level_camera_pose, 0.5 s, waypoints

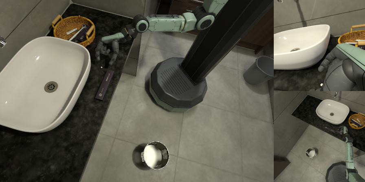R -123 663 503, -27 67 -69, -94 -2 34, 33, tips 19 20 148, 19 91 150, 8 52 89, -13 48 79. Camera 1485, 7 90 44, 100 -8 0
R469666376473567431406498534033t500500500i500500500m500500500r500500500

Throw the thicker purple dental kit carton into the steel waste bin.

R475667362479563425404500527034t500500501i500502500m500500501r500500501
